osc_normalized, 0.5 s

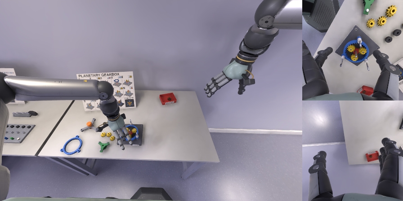R 528 -326 396, 0 0 -100, 0 100 0, 126, tips 0 -75 145, 23 74 147, 0 74 147, -23 74 147. L 446 190 141, -3 -1 -100, 82 57 -3, 98, tips 0 60 145, 23 -102 129, 0 -56 147, -23 -103 129. Base. Camera 136 2 745, 68 2 -73, 2 -100 0

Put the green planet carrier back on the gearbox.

[-0.002, 0.002, 0.001, 0.000, 0.000, 0.000, -1.00, 0.000, 0.000, 0.000, 0.000, 0.000, 0.000, 0.000, 0.000, 0.000, 0.000, 0.000, 0.000, -0.115, 0.281, -0.050, -0.006, -0.002, -0.374, -0.13, 0.000, -0.065, 0.001, 0.000, 0.000, 0.000, 0.000, 0.055, -0.002, 0.000, 0.000, 0.000, 0.000, 0.000, 0.000]
